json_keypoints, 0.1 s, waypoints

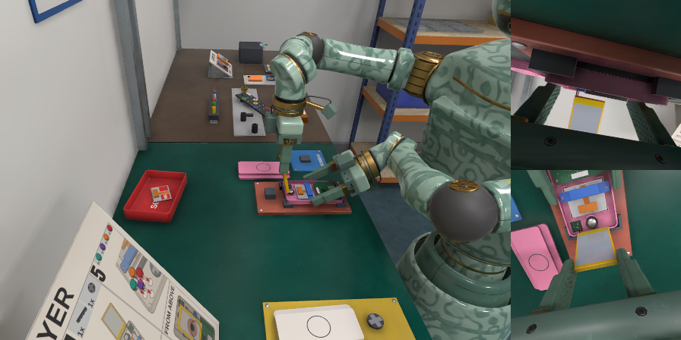R 553 -183 910, 2 0 -100, 32 95 1, 49. L 477 -157 829, 83 -27 -49, 31 95 1, 80. Base. Camera 890 416 1338, -34 -76 -56, -92 39 4
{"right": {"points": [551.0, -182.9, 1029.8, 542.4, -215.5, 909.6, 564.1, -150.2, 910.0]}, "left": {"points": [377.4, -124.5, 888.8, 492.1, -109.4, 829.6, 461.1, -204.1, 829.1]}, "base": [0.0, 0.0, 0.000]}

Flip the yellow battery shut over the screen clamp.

{"right": {"points": [526.1, -174.2, 1024.3, 499.0, -194.7, 905.6, 517.3, -139.6, 906.1]}, "left": {"points": [378.0, -125.0, 888.8, 490.6, -115.0, 828.6, 462.5, -200.2, 828.7]}, "base": [-0.1, -0.1, -0.001]}
